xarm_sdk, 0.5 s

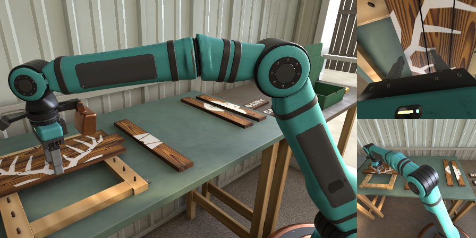R 593 665 897, 0 0 -100, 100 0 0, 68. Camera -56 783 1277, 70 -59 -40, -64 -77 1
arm.set_servo_cartesian([593.2, 665.4, 896.9, -179.8, 0.1, 90.0])
arm.set_gripper_position(523)

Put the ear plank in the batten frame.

arm.set_servo_cartesian([598.1, 597.9, 929.3, -179.7, -0.3, 97.8])
arm.set_gripper_position(528)
